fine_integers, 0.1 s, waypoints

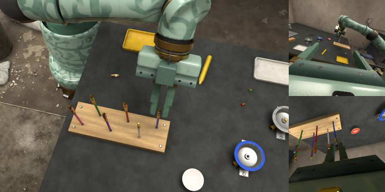R 734 -101 140, 38 -45 -81, 78 63 1, 14. L 455 259 241, 67 -74 -10, -74 -67 6, 110. Camera 861 -238 627, -32 24 -92, 60 80 0
73378,-10055,13988,11002,22970,-3496,1404,45496,25931,24061,18310,-7445,16117,11000

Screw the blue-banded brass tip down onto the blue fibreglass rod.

73264,-10186,13988,6437,24395,-2012,1404,45437,25878,24100,18224,-7526,16084,11000
